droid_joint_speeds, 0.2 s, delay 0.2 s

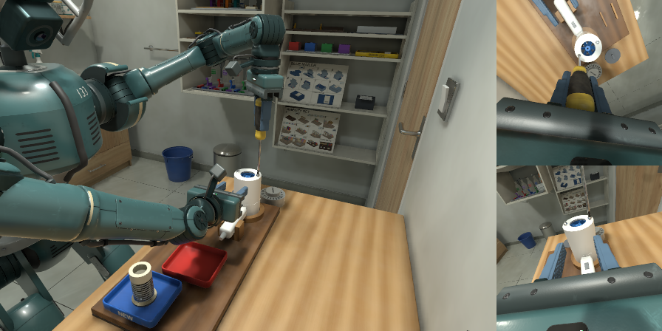R joints 99 13 -126 93 -117 -28 30, 438 158 153, -1 99 -17, 100 1 -1, 46. L joints 125 47 -106 91 113 -100 84, 466 260 293, -1 0 -100, -67 74 0, 29. Torso joints 364. Base. Camera 691 -402 508, -32 84 -43, 93 37 3

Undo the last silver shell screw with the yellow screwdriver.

[0.02, 0.00, 0.00, 0.01, 0.00, 0.01, 0.01, 0.58, 0.20, -0.03, -0.27, 0.01, 0.14, 0.13, 1.85, 0.84, -0.007, 0.000, 0.000, 0.00]
